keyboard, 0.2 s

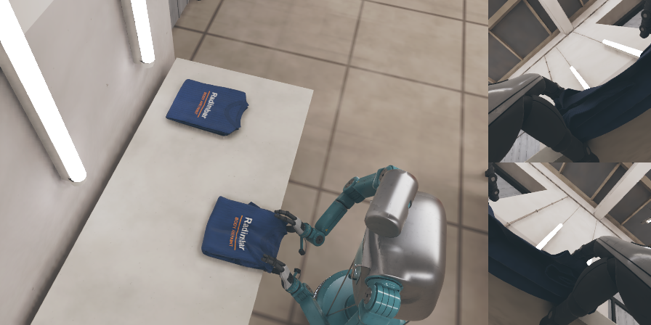R 201 1713 876, -98 -6 17, 6 -100 -1, 96, tips 15 -11 123, 21 105 124, 4 105 126. L 147 1713 688, -93 -7 37, -6 100 2, 96, tips 15 11 123, 21 -104 125, 4 -105 125. Base. Camera 1726, 3 83 56, 100 -4 0

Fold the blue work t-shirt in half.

R> d8 r7 s2 L> d8 r7 s2
